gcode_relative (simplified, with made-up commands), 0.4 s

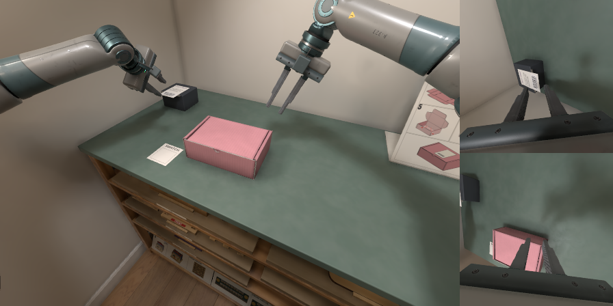R 708 -4 145, -1 35 -94, -19 -92 -34, 32. L 796 434 133, 72 8 -69, -69 18 -70, 42. Base. Head 12 40. Camera 139 20 424, 74 16 -65, 21 -98 0

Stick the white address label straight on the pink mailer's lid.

T1 G91 G1 X-0.1 Y-0.2 Z0.1
T2 G91 G1 X2.9 Y0.0 Z-3.3
